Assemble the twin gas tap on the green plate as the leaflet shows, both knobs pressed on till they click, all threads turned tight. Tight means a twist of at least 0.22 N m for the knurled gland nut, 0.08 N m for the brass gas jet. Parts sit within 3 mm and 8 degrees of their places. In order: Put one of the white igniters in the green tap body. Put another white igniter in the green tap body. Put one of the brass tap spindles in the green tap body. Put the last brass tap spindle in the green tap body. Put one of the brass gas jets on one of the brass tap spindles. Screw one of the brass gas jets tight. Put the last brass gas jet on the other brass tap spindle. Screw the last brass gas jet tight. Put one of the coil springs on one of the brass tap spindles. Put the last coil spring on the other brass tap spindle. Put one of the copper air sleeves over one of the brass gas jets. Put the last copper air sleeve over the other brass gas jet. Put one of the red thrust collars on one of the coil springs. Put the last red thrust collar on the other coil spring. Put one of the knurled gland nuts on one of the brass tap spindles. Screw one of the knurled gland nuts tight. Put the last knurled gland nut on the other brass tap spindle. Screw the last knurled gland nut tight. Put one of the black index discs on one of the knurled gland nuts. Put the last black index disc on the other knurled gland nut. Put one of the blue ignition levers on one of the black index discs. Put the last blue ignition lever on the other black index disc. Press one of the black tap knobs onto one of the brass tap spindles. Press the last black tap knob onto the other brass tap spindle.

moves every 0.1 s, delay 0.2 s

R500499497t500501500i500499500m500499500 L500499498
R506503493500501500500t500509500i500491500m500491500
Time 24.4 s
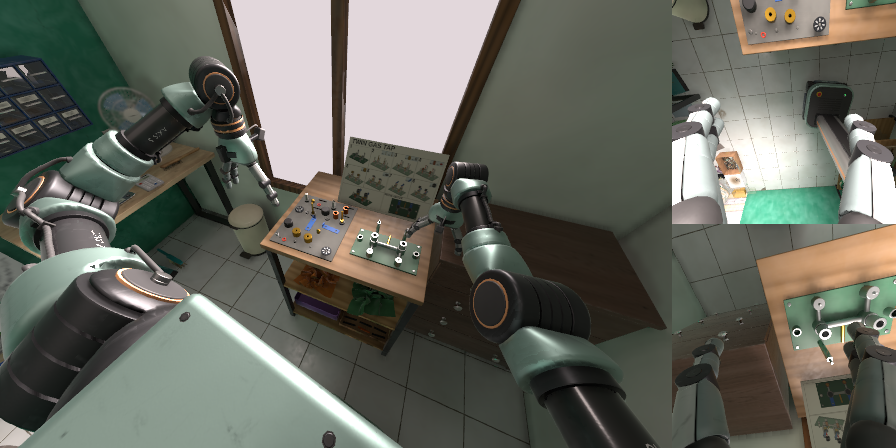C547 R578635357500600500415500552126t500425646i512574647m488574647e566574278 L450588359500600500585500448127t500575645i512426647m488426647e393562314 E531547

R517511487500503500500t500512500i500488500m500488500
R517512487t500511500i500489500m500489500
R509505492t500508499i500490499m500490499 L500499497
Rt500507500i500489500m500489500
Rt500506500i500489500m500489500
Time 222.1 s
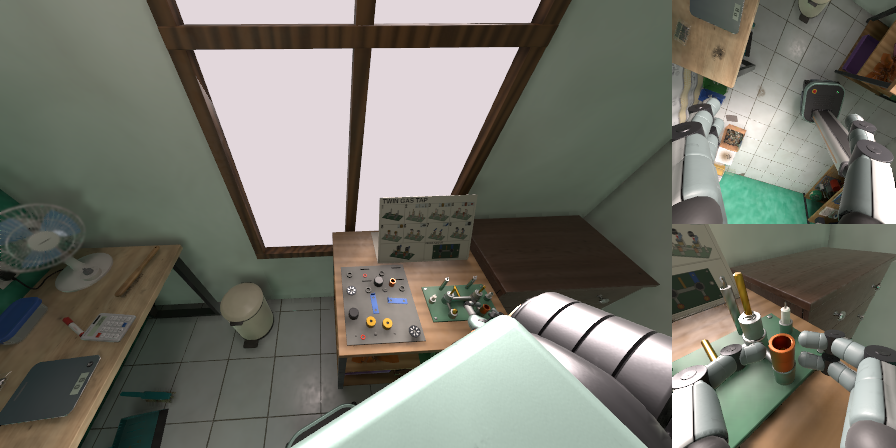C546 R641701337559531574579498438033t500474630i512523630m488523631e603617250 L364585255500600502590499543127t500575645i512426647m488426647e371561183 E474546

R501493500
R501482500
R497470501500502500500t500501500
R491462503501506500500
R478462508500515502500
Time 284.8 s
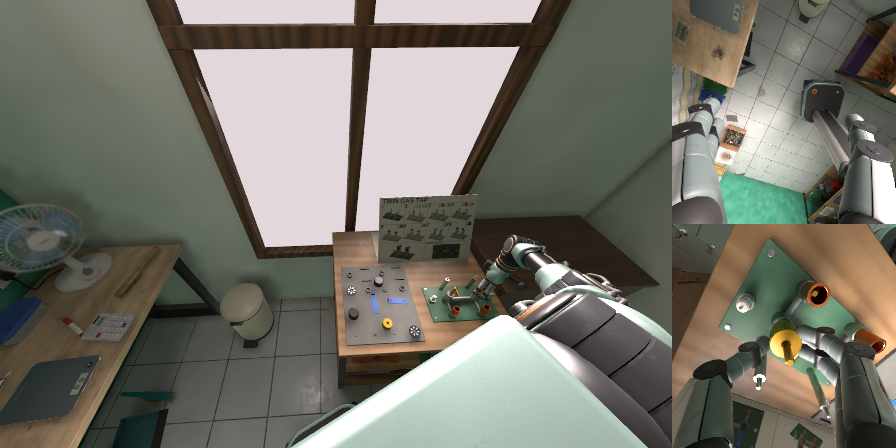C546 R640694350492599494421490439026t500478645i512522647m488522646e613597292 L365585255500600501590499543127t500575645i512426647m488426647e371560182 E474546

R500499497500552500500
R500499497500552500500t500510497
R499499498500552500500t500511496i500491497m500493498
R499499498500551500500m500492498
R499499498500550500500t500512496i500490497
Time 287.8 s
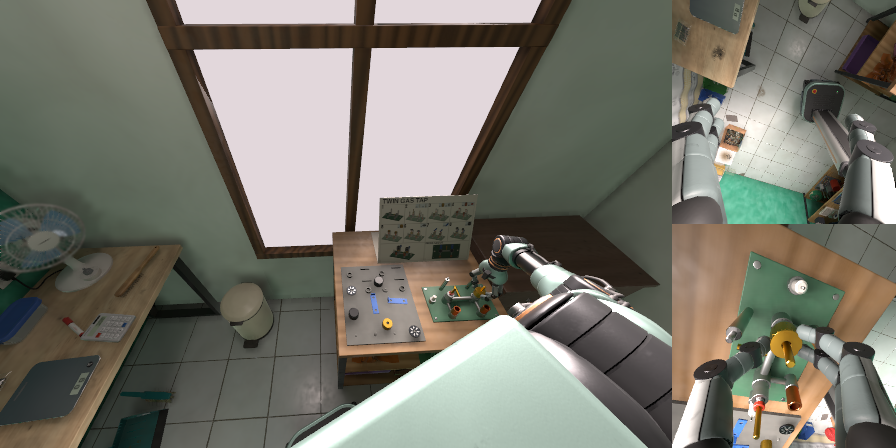C546 R639694350504600491543490410025t500479645i512521646m488521646e613598290 L365585255500600502590499543127t500575645i512426647m488426647e371560182 E474546

R501499500500498500500t500499500i500501500m500501500
R501499499500496500500t500498500i500502500m500502500
R500499499500492500500t500497500i500503500m500503500
R500499499500479500500t500496500i500504500m500504500
R500498499500464500500m500504500
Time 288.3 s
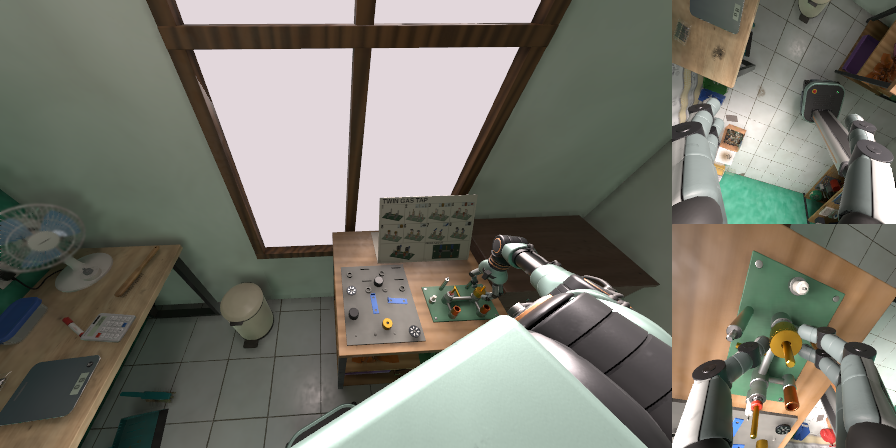C546 R639694350505599491550490414030t500476646i512523647m488523646e614597290 L365585255500600502590499543127t500575645i512426647m488426647e371560182 E474546

R500497498500453500500
R499497497500448500500t500498500m500501500
R499497497500446500500
R499495498500446501500
R500495498500445501500
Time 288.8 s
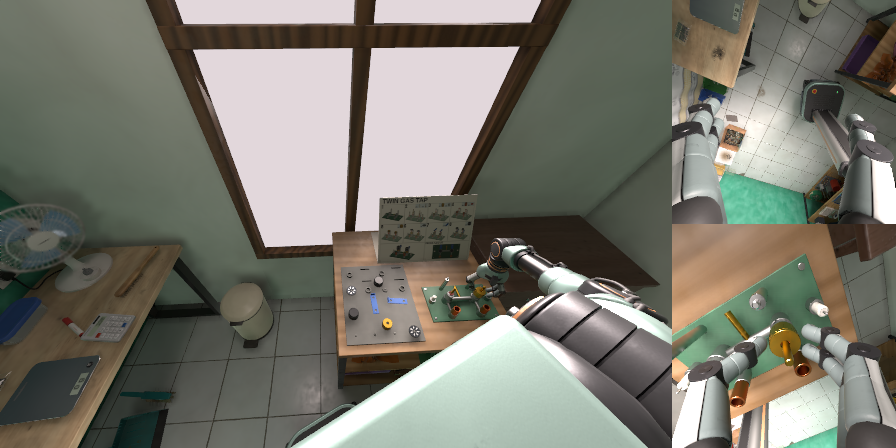C546 R639693350510599496595490472037t500473646i512527647m488527646e617595286 L365584255500600502590499543127t500575645i512426647m488426647e371560182 E474546

R501495498500446500500
R501496497500447500500
R501496498500448501500
R501497498500450501500
R501498498500452500500
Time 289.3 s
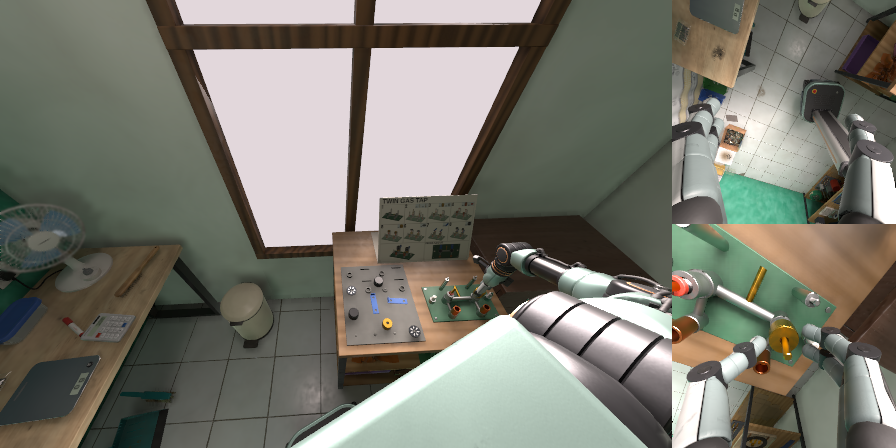C546 R639691350507600507567490574037t500472646i512527647m488527646e624586282 L364584255500600502590499543127t500575645i512426647m488426647e371560183 E474546

R501498498500451500500
R502498499500452500500
R502499499500452500500
R501501499500453500500
R501501499500453500500
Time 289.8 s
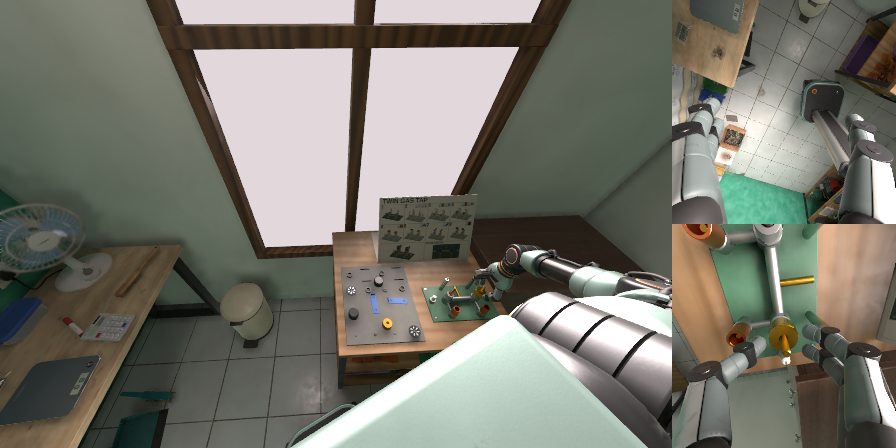C546 R639690350499600510484490598037t500472646i512527647m488527646e624584282 L364584255500600502590499543127t500575645i512426647m488426647e371560183 E474546

R501501500500455500500
R501502500500453500500
R501503499500452500500
R501502500500450500500
R501502500500450500500
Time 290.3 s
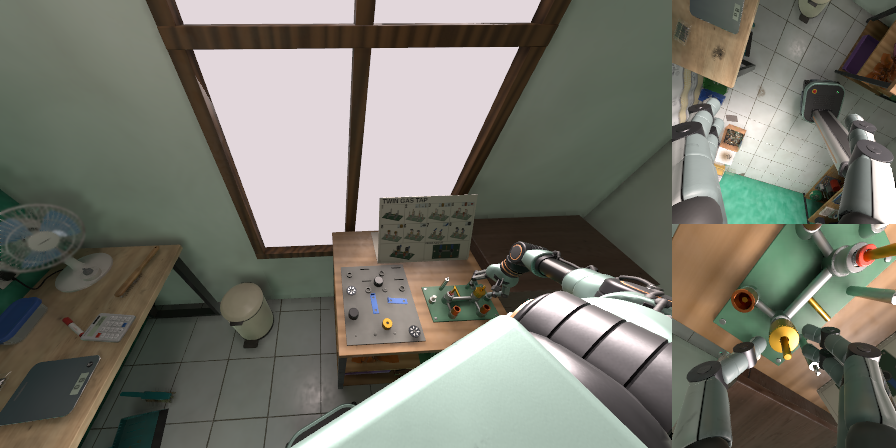C546 R640692350491600505413490549037t500472646i512527647m488527646e621590284 L364585255500600502590499543127t500575645i512426647m488426647e371561183 E474546

R500503500500449500500
R500503500500448500500
R500502501500447499500
R500501501501448499500t500505500i500494500m500495500
R499500500500455500500
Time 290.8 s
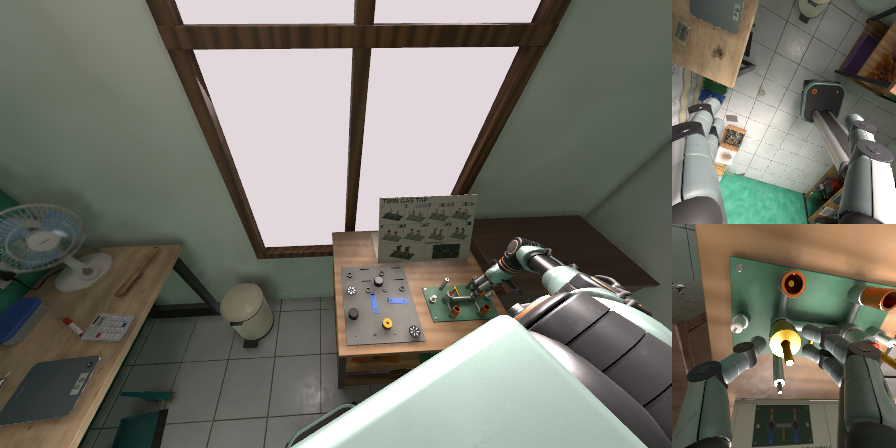C546 R640694350491599496410490457037t500472646i512527647m488527646e614596291 L365584255500600502590499543127t500575645i512426647m488426647e371560182 E474546

R500499499500467500500t500505500
R500499499500482500500t500505500i500494500m500495500
R500499499500496500500t500503500i500499500m500499500
R500499499500503500500t500505498i500496498m500497499
R501499499500509500500t500510496i500492497m500494498
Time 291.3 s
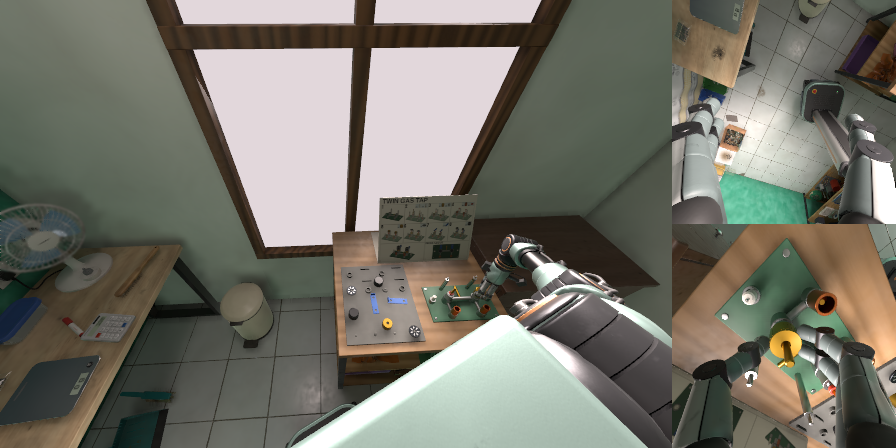C546 R640694350494599492443490419027t500477646i512522647m488522647e612597293 L365584255500600502590499543127t500575645i512426647m488426647e371560182 E474546

R501499499500524500500t500514495i500489496m500490497
R501499498501539500500t500513495
R501499498501549500500i500489497m500490497
R500499498500553500500t500512496
R500499498500552500500
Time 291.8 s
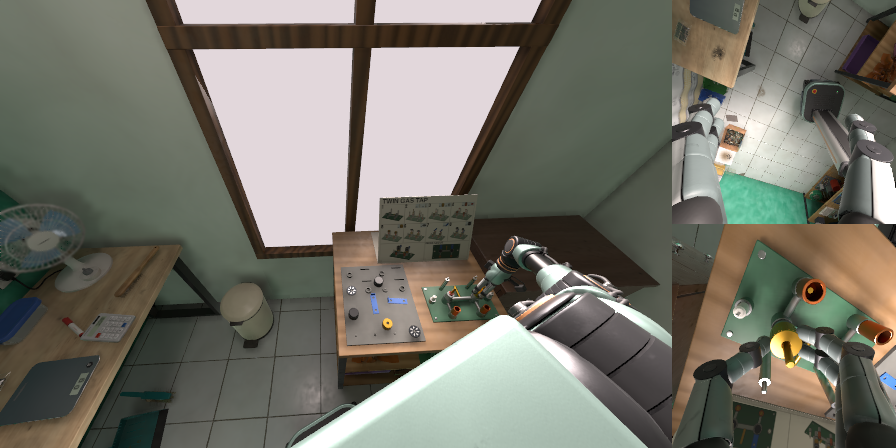C546 R640694350491600496413490451025t500479645i512521646m488522646e613597291 L365584255500600501590499543127t500575645i512426647m488426647e371560182 E474546

R500499498500552500500
R500498498500551500500
R499499498500550500500
R499499498500549500500
R499499499500548501500
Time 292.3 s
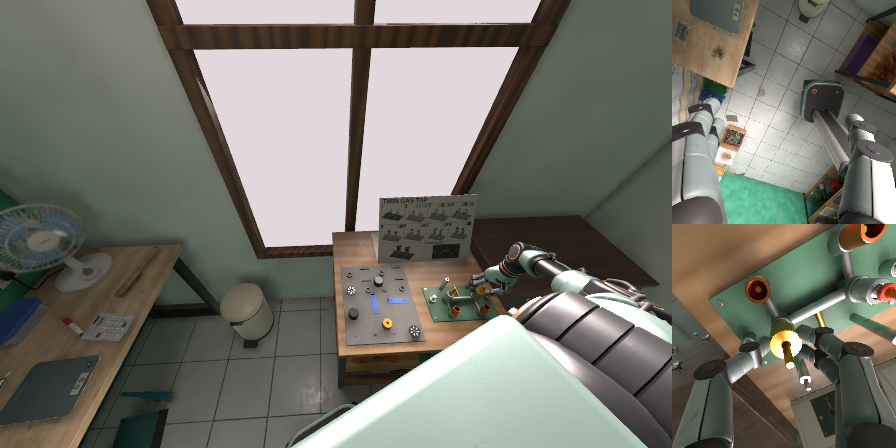C546 R640694350492600505411491544025t500479645i512521647m488522646e618593285 L364584255500600501590499543127t500575645i512426647m488426647e371560183 E474546

R499499499500547501500
R499499499500548500500
R499499499500548500500
R499499499500548500500
R499499500500547500500
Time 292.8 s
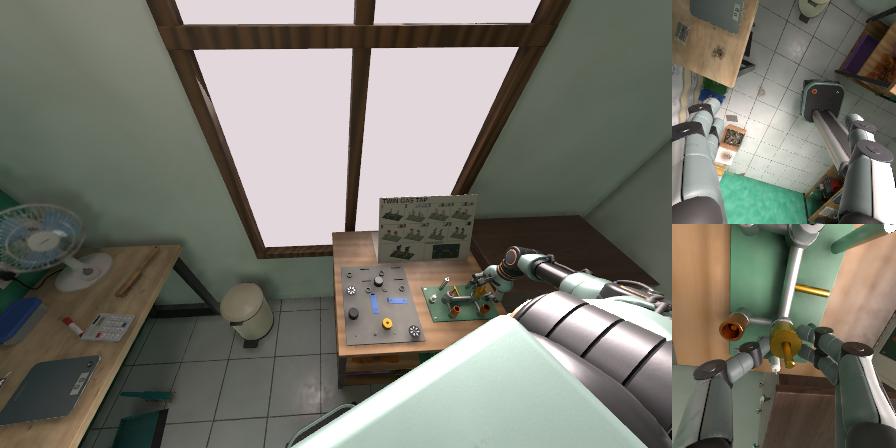C546 R639694349499600509488491599025t500479645i512520647m488521646e622590282 L364585255500600502590499543127t500575645i512426647m488426647e371561183 E474546

R499499500501547500500
R499499500501550500500
R499499500500551500500
R499499501500552500500
R500499501500548500500
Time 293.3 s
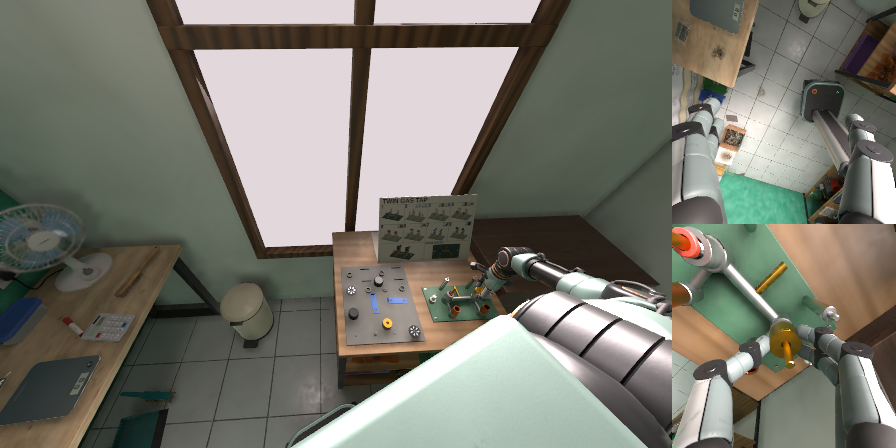C546 R639694350507600507564490577025t500479645i512520647m488521646e622590281 L364585255500600502590499543127t500575645i512426647m488426647e371561183 E474546

R500499501500539500500
R500499500501525500500
hold
hold
R500499500500509500500
